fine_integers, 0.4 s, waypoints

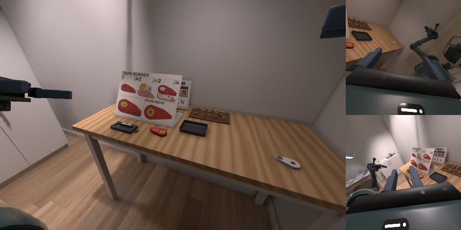R 343 -105 437, 48 87 -7, 86 -49 -16, 33. L 289 354 329, 40 -91 -11, -80 -41 43, 110. Base. Head 17 29. Camera 116 26 414, 84 25 -48, 29 -96 0
34331,-10516,43655,-16722,-8130,-14185,3258,28854,35408,32863,17082,-6254,11286,11000,0,0,0,2935,4994

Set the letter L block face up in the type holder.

34324,-10444,43633,-16729,-8140,-14182,3258,28858,35483,32828,17068,-6249,11283,11000,4468,4893,298,2935,4995
